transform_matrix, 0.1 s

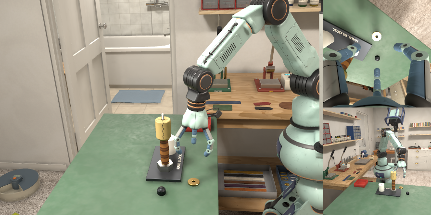R 344 396 141, 6 5 -100, -24 97 3, 86, tips 0 -51 146, 45 26 147, -44 26 147. Base. Camera 51 1406 765, 34 -85 -41, -94 -35 -5
matrix: -0.970 -0.236 0.063 0.344 -0.233 0.971 0.045 0.396 -0.072 0.029 -0.997 0.141; gripper: 0.086; thumb: 0.000 -0.051 0.146; index: 0.045 0.026 0.147; middle: -0.044 0.026 0.147
base: 0.000 0.000 0.000

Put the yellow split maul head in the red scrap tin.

matrix: -0.975 -0.199 0.102 0.348 -0.192 0.979 0.072 0.396 -0.114 0.050 -0.992 0.194; gripper: 0.087; index: 0.044 0.026 0.147
